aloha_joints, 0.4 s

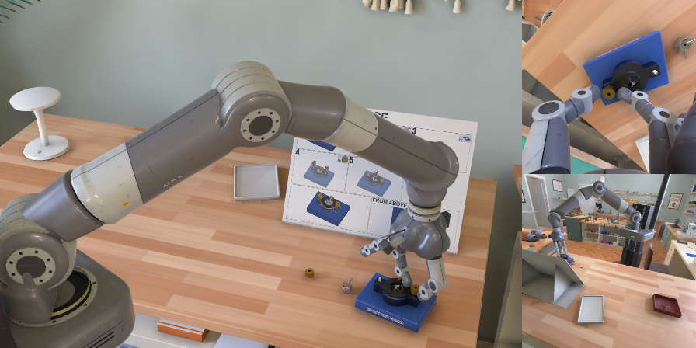R joints 37 57 15 72 -30 62 -111, 655 -271 80, 0 0 -100, 28 96 0, 25, tips 0 -25 176, 30 124 157, 0 23 178, -30 122 159. Torso joints 908. Base. Camera -292 -787 1013, 60 59 -54, 69 -73 -3
[0.651, 0.995, 0.264, 1.264, -0.524, 1.087, -1.938, 0.16, 0.000, -0.025, 0.176, 0.030, 0.124, 0.157, 0.000, 0.023, 0.178, -0.030, 0.122, 0.159, 0.908, 0.000, 0.000, 0.000]

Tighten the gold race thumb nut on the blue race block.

[0.735, 1.026, 0.415, 1.260, -0.699, 1.118, -2.689, 0.10, 0.000, -0.019, 0.176, 0.030, 0.124, 0.157, 0.000, 0.018, 0.178, -0.030, 0.124, 0.157, 0.908, 0.000, 0.000, 0.000]
